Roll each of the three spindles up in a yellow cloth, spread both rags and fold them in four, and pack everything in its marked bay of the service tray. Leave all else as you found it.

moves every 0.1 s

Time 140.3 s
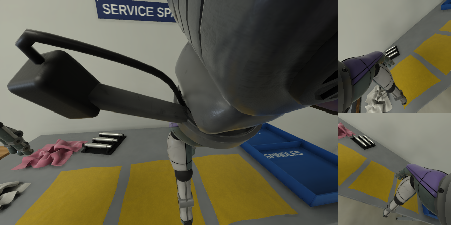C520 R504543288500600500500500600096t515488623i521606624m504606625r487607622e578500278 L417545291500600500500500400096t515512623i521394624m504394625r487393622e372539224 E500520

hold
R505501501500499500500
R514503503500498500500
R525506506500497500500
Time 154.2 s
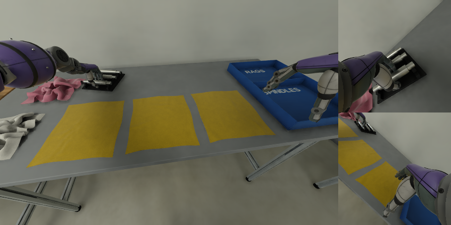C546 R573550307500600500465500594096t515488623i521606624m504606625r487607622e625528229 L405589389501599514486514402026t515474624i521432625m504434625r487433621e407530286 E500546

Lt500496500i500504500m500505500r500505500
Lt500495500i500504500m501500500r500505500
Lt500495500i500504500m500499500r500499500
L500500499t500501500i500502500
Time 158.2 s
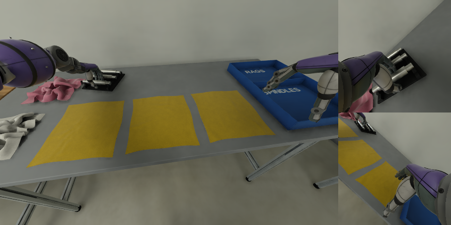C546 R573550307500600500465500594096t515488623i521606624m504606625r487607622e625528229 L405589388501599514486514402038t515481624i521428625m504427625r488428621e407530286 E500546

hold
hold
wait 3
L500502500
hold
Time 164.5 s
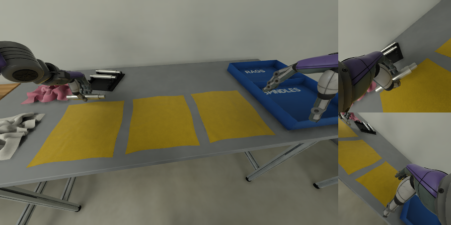C546 R573551307500600500465500594096t515488623i521606624m504606625r487607622e625528229 L412579348500600507504507400019t516471624i521437626m504436625r488436622e390497258 E500546

L508501472498497500500
L508501472498497500500
L507502472497497500500t500473490
L507502472497497500500
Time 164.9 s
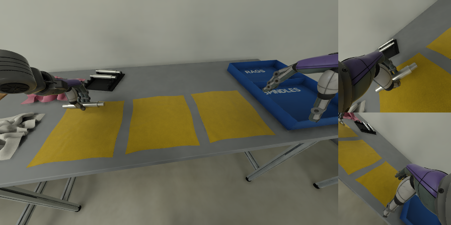C546 R573551307500600500465500594096t515488623i521606624m504606625r487607622e625528229 L416580336500600505508505400019t516471624i521437626m504436625r488436622e385498250 E500546

L507501472498498500500
L507501472498498500500
L507503473498497500500e494503486
L506506474498497500500e495503488
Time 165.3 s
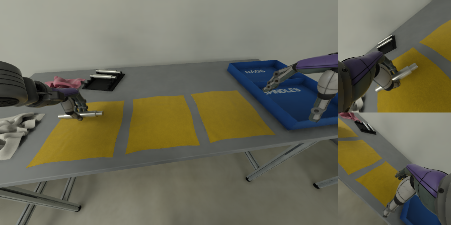C546 R573550307500600500465500594096t515488623i521606624m504606625r487607622e625528229 L419581323500600502513502401019t515471624i521437626m504436625r488436622e382500243 E500546

L504509476498498500500e493508488
L502513478e492515490
L501517480e492517491
L501515484
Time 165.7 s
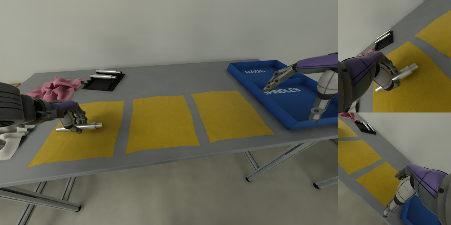C546 R573551307500600500465500594096t515488623i521606624m504606625r487607622e625528229 L420587313500600500514500401019t515471624i521437626m504436625r488436622e378506238 E500546

L501511489
L501505495
hold
hold
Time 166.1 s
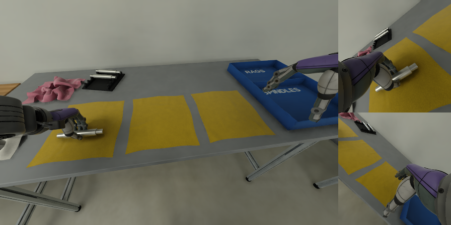C546 R573550307500600500465500594096t515488623i521606624m504606625r487607622e625528229 L420591311500600500514500401019t515471624i521437626m504436625r488436622e377509237 E500546

hold
L500500499
L499501499
hold
L500499500
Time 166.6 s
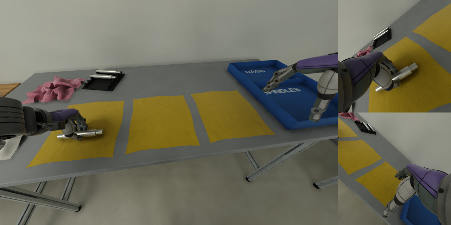C546 R573550307500600500465500594096t515488623i521606624m504606625r487607622e625528229 L420591310500600500514500401019t515471624i521437626m504436625r488436622e377509237 E500546

hold
hold
L501500501
L501501501
hold
